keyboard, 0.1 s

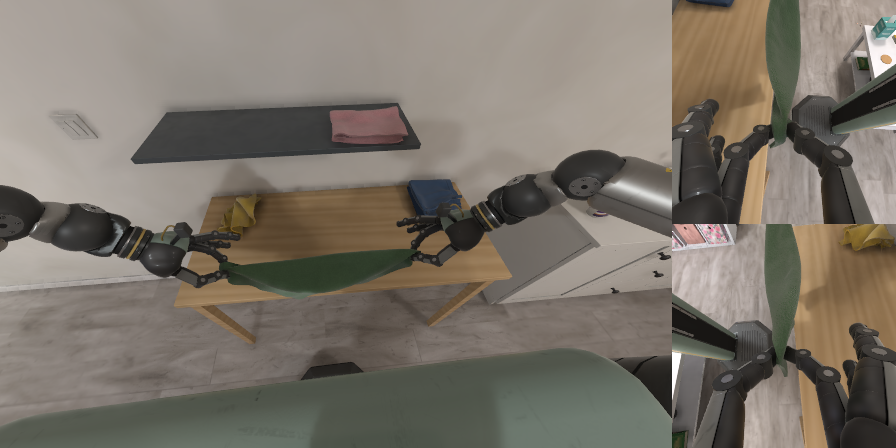R 191 463 276, -66 75 -6, -8 0 100, 0, tips 0 -11 145, 23 78 145, 0 3 147, -23 77 145. L -256 463 230, 66 75 5, 9 -1 -100, 0, tips 0 10 146, 23 -78 145, 0 -7 148, -23 -78 145. Base. Head -6 52. Camera 764, 0 79 61, 100 0 0

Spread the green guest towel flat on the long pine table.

-
